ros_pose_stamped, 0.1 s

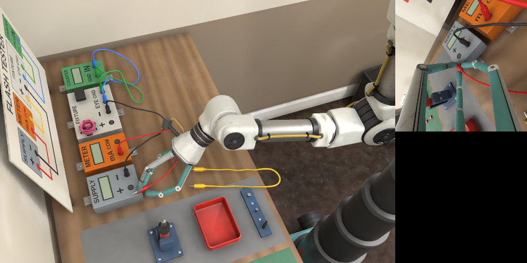R 533 -245 49, 74 14 -66, -65 -13 -75, 17, tips 0 -20 199, 10 1 197, -14 2 197. Base. Camera 577 194 981, -21 -51 -84, -95 31 5
pose: {position: {x: 0.5335, y: -0.2445, z: 0.0489}, orientation: {x: -0.703, y: 0.580, z: -0.264, w: 0.315}}
gripper: {position: 0.0172}
thumb: {thumb_x: 0.0000, thumb_y: -0.0201, thumb_z: 0.1990}
index: {index_x: 0.0102, index_y: 0.0012, index_z: 0.1972}
middle: {middle_x: -0.0144, middle_y: 0.0021, middle_z: 0.1972}
base: {forward: 0.0000, left: 0.0000, turn_left: 0.000}

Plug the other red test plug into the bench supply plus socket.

pose: {position: {x: 0.5317, y: -0.2428, z: 0.0456}, orientation: {x: -0.706, y: 0.580, z: -0.261, w: 0.312}}
gripper: {position: 0.0193}
thumb: {thumb_x: 0.0000, thumb_y: -0.0211, thumb_z: 0.1990}
index: {index_x: 0.0116, index_y: 0.0064, index_z: 0.1989}
middle: {middle_x: -0.0114, middle_y: 0.0071, middle_z: 0.1992}
base: {forward: -0.0001, left: 0.0000, turn_left: 0.000}
